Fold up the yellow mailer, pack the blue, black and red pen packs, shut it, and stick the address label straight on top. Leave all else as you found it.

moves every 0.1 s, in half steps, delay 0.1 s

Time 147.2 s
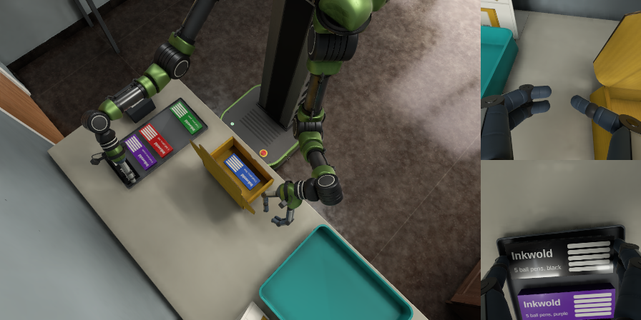C571 R392780342487599489435500576126t500415639i512581641m488581641e444731428 L533759291447569450431499573026t500522630i512479630m488478630e572765381

R501466504
R501460502
R501458502m500486506
R501466502
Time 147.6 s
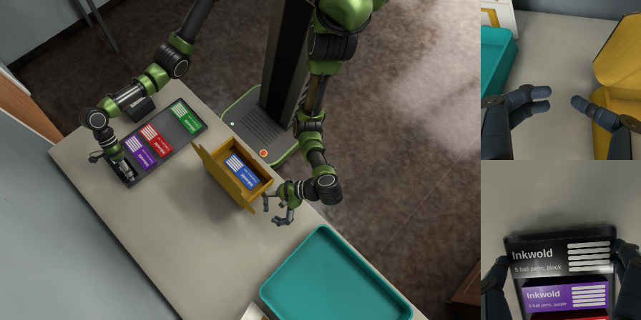C571 R392776343487598489435500576126t500415639i512581641m488581641e444730427 L533759292447569450431499573026t500522630i512479630m488478630e572765381

hold
hold
hold
Rt500514506m500485506
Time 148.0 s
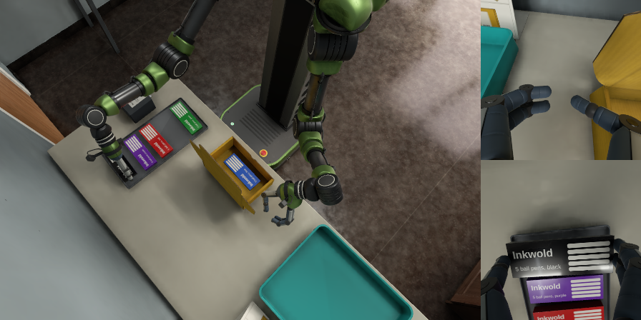C571 R392772342487598489435500576126t500415639i512581641m488581642e444730427 L533759292447569450431499572026t500522630i512479630m488478630e572765381

Rt500522507i500481507m500480506
Rt500523505i500480506m500482504
Rt500503499i500494500m500498499
Rt500496497i500501498m500503497
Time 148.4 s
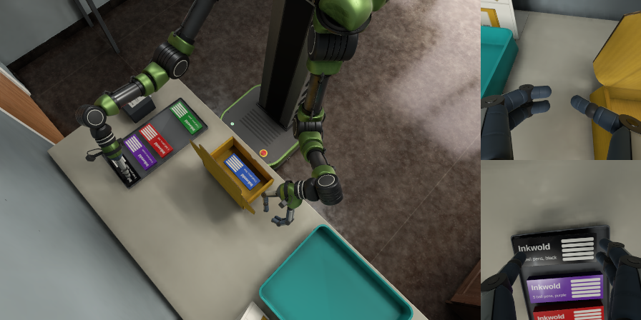C571 R392772342487598489435500576103t500441649i512562649m488559649e444729427 L533759292447569450431499572026t500522630i512479630m488478630e572765381

Rt500494496i500503497m500504497
Rt500501499i500498499m500499499
Rt500504500i500496500m500496500
Rt500505500i500495500m500495500
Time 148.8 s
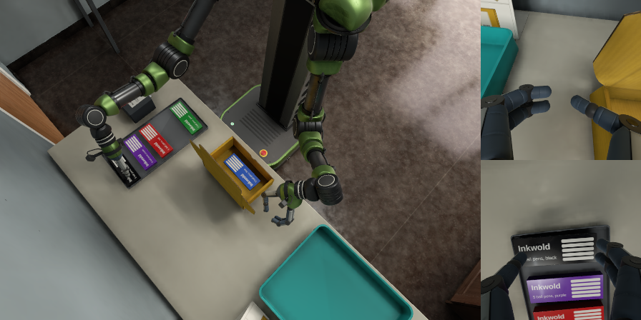C571 R392772342487598489435500576105t500439645i512561647m488560647e444729427 L533759292447569450431499572026t500522630i512479630m488478630e572765381

Rt500505500i500495500m500495500
Rt500504500i500496500m500495500
Rt500505500i500495500m500495500
Rt500505500i500495500m500495500
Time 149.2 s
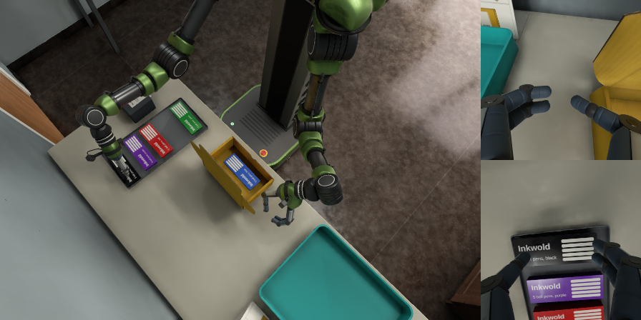C571 R392772342487598489435500576094t500444646i512555647m488555647e444729427 L533759292447569450431499572026t500522630i512479630m488478630e572765381

Rt500505500i500495500m500495500
Rt500505500i500495500m500495500
Rt500505500i500495500m500495500
Rt500505500i500495500m500495500
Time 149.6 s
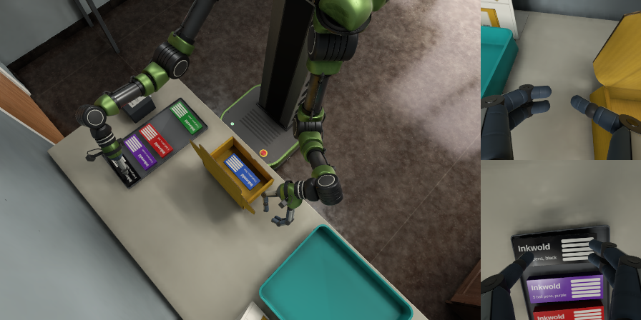C571 R392772342487598489435500576083t500450646i512550647m488549647e444730427 L533759292447569450431499572026t500522630i512479630m488478630e572765381

Rt500505500i500495500m500495500
Rt500505500i500495500m500495500
Rt500505500i500495500m500495500
Rt500505500i500495500m500495500
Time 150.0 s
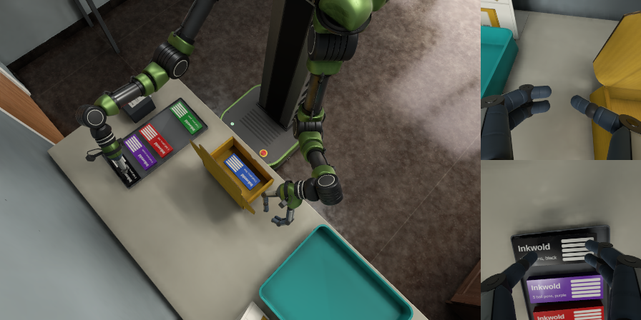C571 R392772342487598489435500576071t500456646i512544647m488543647e444730427 L533759292447569450431499572026t500522630i512479630m488478630e572765381

Rt500505500i500495500m500495500
Rt500505500i500495500m500495500
Rt500505500i500495500m500495500
Rt500505500i500495500m500495500
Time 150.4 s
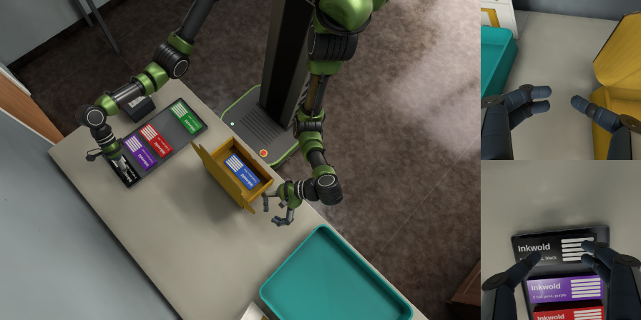C571 R392772342487598489435500576059t500462646i512538647m488538647e444730427 L533759292447569450431499572026t500522630i512479630m488478630e572765381

Rt500505500i500495500m500495500
Rt500505500i500495500m500495500
Rt500505500i500495500m500495500
Rt500505500i500495500m500495500
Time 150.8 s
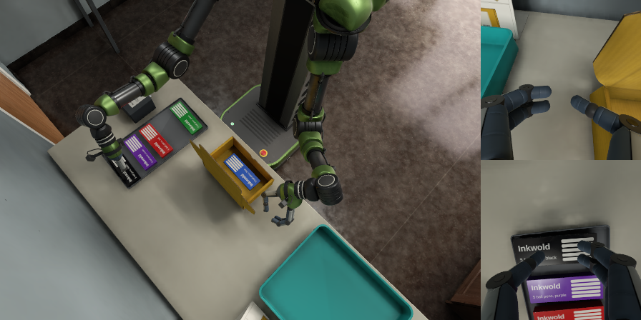C571 R392772342487598489435500576048t500467646i512533647m488532647e444730427 L533759292447569450431499572026t500522630i512479630m488478630e572765381

Rt500505500i500495500m500495500
Rt500505500i500495500m500495500
Rt500505500i500495500m500495500
Rt500505500i500495500m500495500
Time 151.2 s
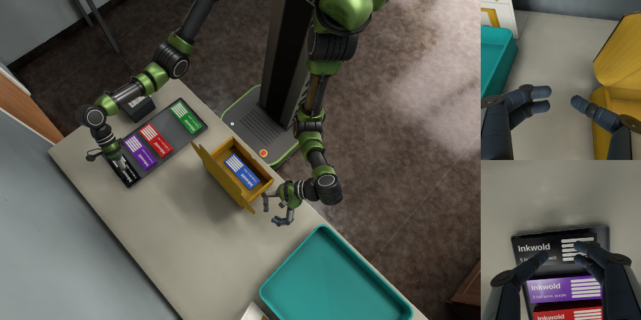C571 R392772342487598489435500576036t500473646i512527647m488526647e444730427 L533759292447569450431499572026t500522630i512479630m488478630e572765381

Rt500505500i500495500m500495500
Rt500505500i500495500m500495500
Rt500505500i500495500m500495500
Rt500505500i500495500m500495500
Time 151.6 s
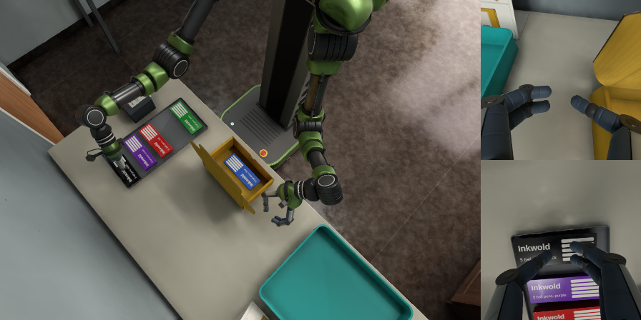C571 R392772342487598489435500576025t500479646i512521647m488521647e444730427 L533759292447569450431499572026t500522630i512479630m488478630e572765381

Rt500505500i500495500m500495500
Rt500505500i500495500m500495500
Rt500505500i500495500m500495500
Rt500505500i500495500m500495500
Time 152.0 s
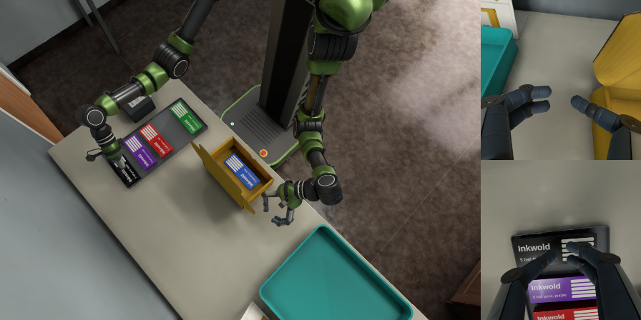C571 R392772342487598489435500576013t500485646i512516647m488515647e444730427 L533759292447569450431499572026t500522630i512479630m488478630e572765381

Rt500505500i500495500m500495500
Rt500505500i500495500m500495500
Rt500505500i500494500m500495500
Rt500490500i500508500m500508500
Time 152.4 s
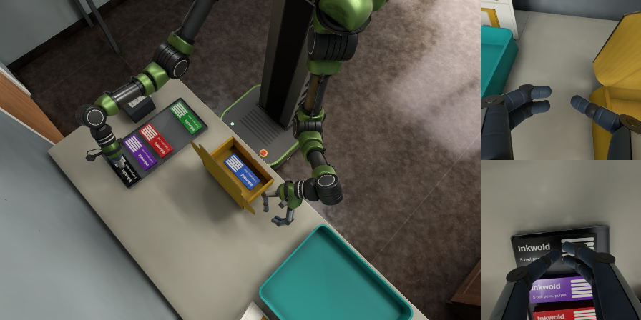C571 R392772342487598489435500576002t500491646i512510647m488509647e444730427 L533759292447569450431499572026t500522630i512479630m488478630e572765381

R503498501t500480500i500518500m500518500
R504498499502502499500t500473500i500526500m500526500
Rt500472500i500528500m500528500
R506498498t500472499i500528499m500529499
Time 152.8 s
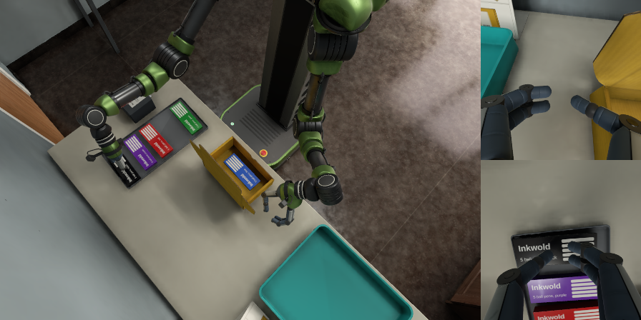C571 R392772342487599489435500576031t500475646i512523647m488523647e444729427 L533759292447569450431499572026t500522630i512479630m488478630e572765381

R506498498t500472499i500528499m500529499
R506498498502500499500t500474499i500529499m500529499
R504498499t500474499i500525499m500524499
R504498499t500473493i500528493m500527493
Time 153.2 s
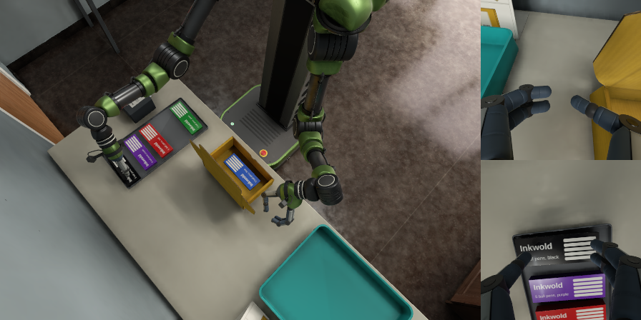C571 R393772342487599490435499576100t500441646i512558647m488558647e444729426 L533759292447569450431499572026t500522630i512479630m488478630e572765381

R506498498502500499500t500479492i500520492m500520492
R506498498501502497500
R506498498t500495497
R504498501502502499500
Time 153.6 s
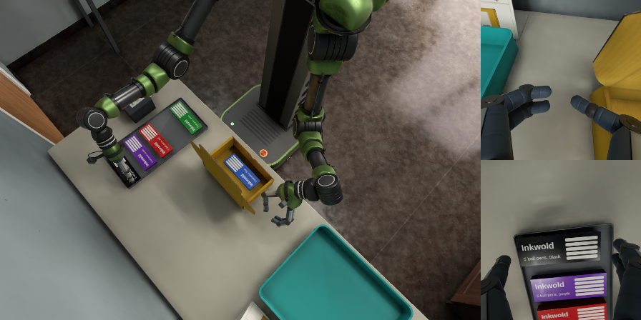C571 R393772341488599491435499576126t500414639i512584640m488584640e444728425 L533759292447569450431499572026t500522630i512479630m488478630e572765381

R503498501502500499500
hold
hold
hold
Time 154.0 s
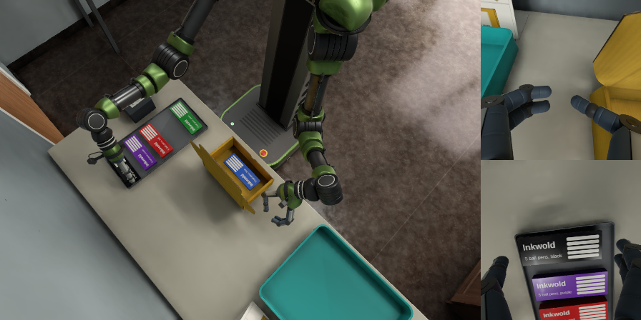C571 R394772341488599492436498577126t500413638i512586639m488586639e444727425 L533759292447569450431499572026t500522630i512479630m488478630e572765381

R501518504
R501536502
R503544503
R501540504
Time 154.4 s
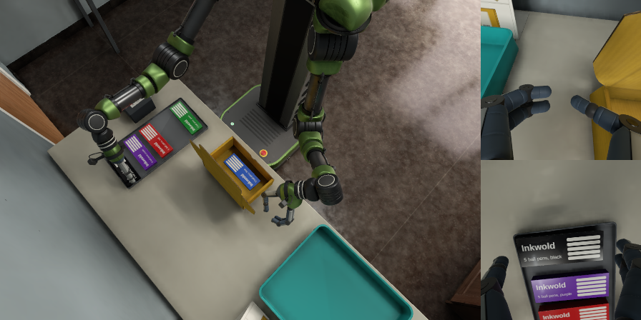C571 R394774341488599492436498577126t500413638i512586639m488586639e444727425 L533759292447569450431499572026t500522630i512479630m488478630e572765381

R498526507
R494514513
R490504516
R488502516
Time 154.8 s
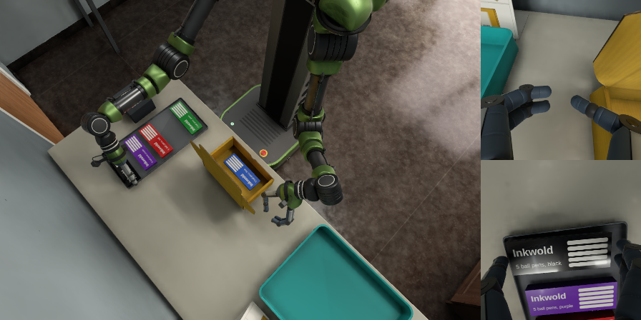C571 R393779341488599493436498577126t500412638i512586639m488586639e444728425 L533759292447569450431499572026t500522630i512479630m488478630e572765381

R492502513
R494504508
hold
R499502504
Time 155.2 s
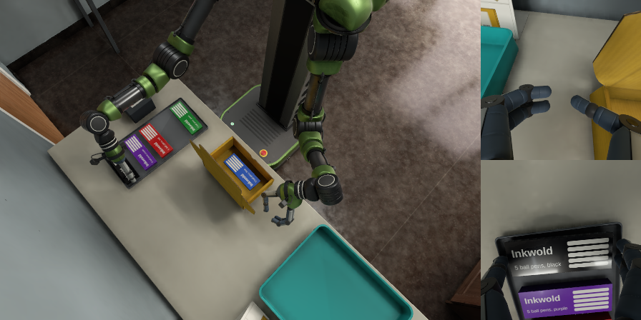C571 R392780343488599492436498577126t500412638i512586639m488586639e443729427 L533759292447569450431499572026t500522630i512479630m488478630e572765381

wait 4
Rm500501500
R501500504
hold
hold
R499502504t500505503i500497502m500495503
R499506504i500496503m500494504
R501510504t500501500i500496503m500497502
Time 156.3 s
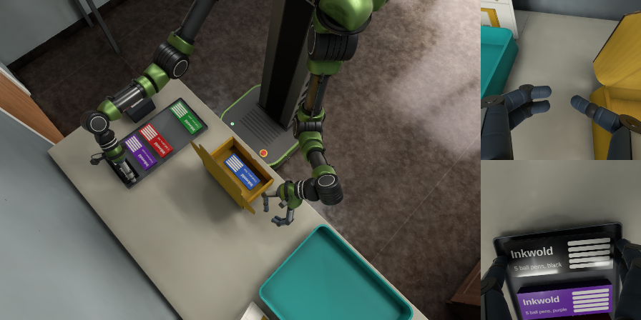C571 R392780343488599492436498577126t500413638i512586639m488586639e443729427 L533759292447569450431499572026t500522630i512479630m488478630e572765381

R501514502i500496503m500499500
R501520502t500503502i500499501m500496502
R501524504t500507504i500496501m500493503
R501528504t500509505i500495501m500491504
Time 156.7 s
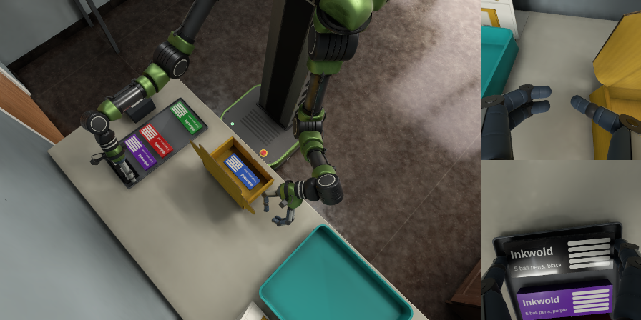C571 R392781343488599492436498577126t500412637i512584641m488586639e443729426 L533759292447569450431499572026t500522630i512479630m488478630e572765381

R499532504i500495502
R499536504
R499538504
hold
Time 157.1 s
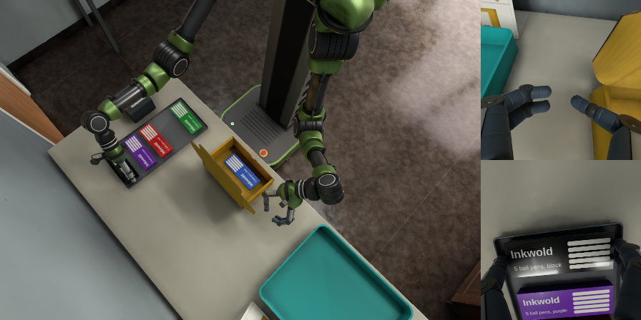C571 R392781343488599492436499577126t500413638i512583641m488586639e443728426 L533759292447569450431499573026t500522630i512479630m488478630e572765381

hold
hold
Rt500511506i500493503m500489506
Rt500519508i500487505m500483508
R501540504t500526510i500482507m500477510
Ri500481507
Rt500526510
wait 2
R500530506t500523509i500485506m500478509
R500518506t500520509i500487506m500480509
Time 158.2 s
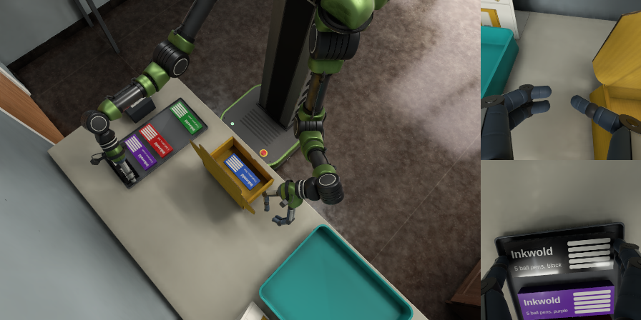C571 R392781343488599491436500576126t500414639i512582641m488587638e443728426 L533759292447569450431499572026t500522630i512479630m488478630e572765380

R500512506502500499500t500519508i500488505m500481508
R499508504t500518508i500489505m500482508
R499508504500500500500t500517508m500483508
Rt500516507m500484507
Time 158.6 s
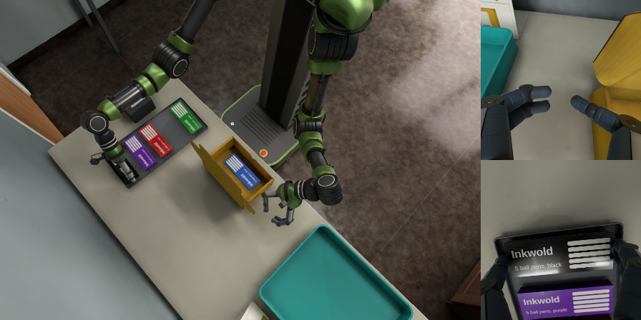C571 R392780343489599492436499577126t500415639i512582642m488586639e443729427 L533759292447569450431499573026t500522630i512479630m488478630e572765380

R501512504497500499500t500514506i500490504m500485507
R501514504497500497500t500513506i500489505
R501518504494500496500
R501522504
R499524504494498494500
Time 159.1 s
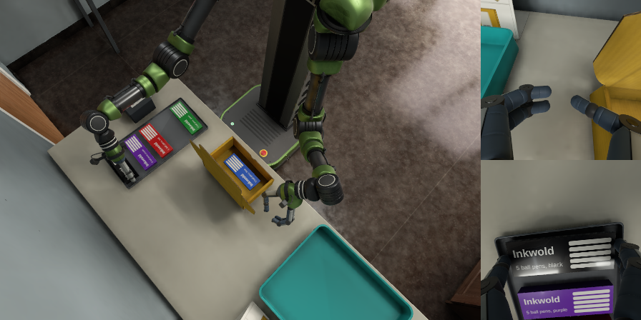C571 R392780343489599491436500577126t500417640i512583641m488587639e443729427 L533759292447569450431499572026t500522630i512479630m488478630e572765381

R499526504494498494500
Ri500489504m500484507
hold
R500526506
Rm500484508
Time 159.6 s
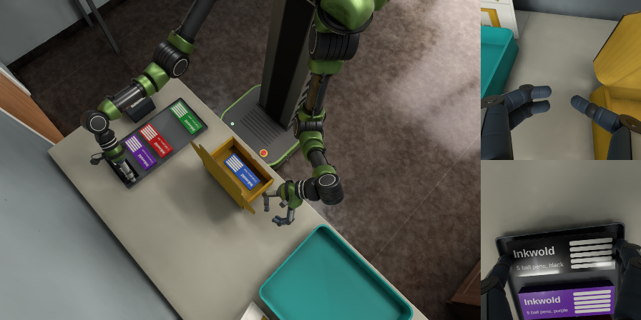C571 R392781343489599491436500577126t500417640i512584640m488588638e443728427 L533759292447569450431499572026t500522630i512479630m488478630e572765381

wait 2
R498522507497500497500i500489505
R497518509500500500500
R495518510505502503500t500510505i500490505m500485508
R495518512508502506500m500486507
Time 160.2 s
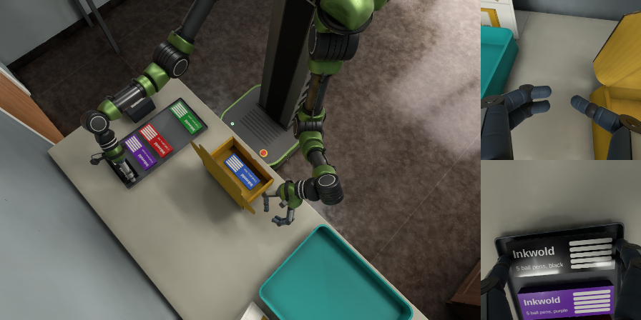C571 R392781343488599492436499577126t500417640i512584640m488586639e443729427 L533759292447569450431499572026t500522630i512479630m488478630e572765381

R497520509508502506500t500511505
R497520509506500504500i500491504m500490505
R499520509506500504500i500492503m500491504
R499520509506500504500
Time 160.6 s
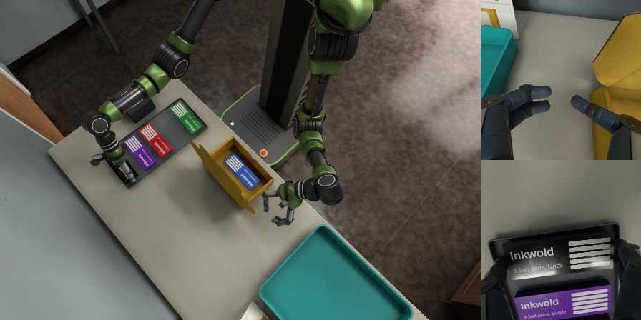C571 R391781344485599495437494577126t500414639i512583641m488584641e444728426 L533759292447569450431499572026t500522630i512479630m488478630e572765380

Ri500494502m500493503
hold
Rt500513506i500493503m500491504
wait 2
R500516506501500497500t500514507i500492504m500490505
R501510504496498495500
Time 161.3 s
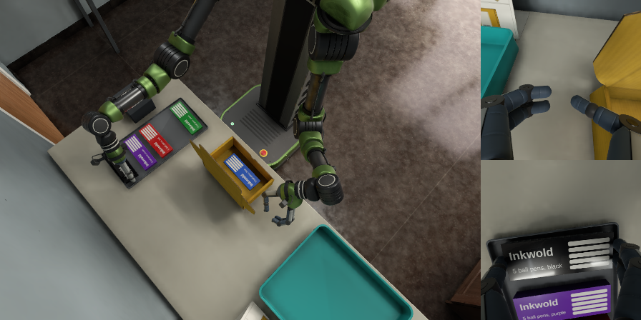C571 R391781344484599496437493577126t500413638i512582641m488583641e444729426 L533759292447569450431499572026t500522630i512479630m488478630e572765381

R503506503494498494500
R503504503491498492500
R504502501491498492500t500511505i500489505m500488505
R504500501491498492500
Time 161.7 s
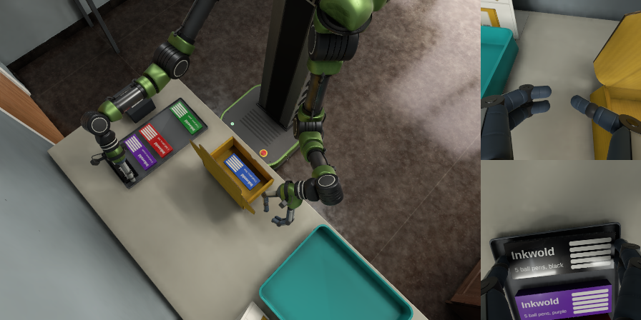C571 R391781343487599494436496577126t500416640i512584641m488585640e444729426 L533759292447569450431499572026t500522630i512479630m488478630e572765381

R506502498491498492500
R507504496
R509508495492500494500t500509504i500487505m500486506
R509514495491500492500
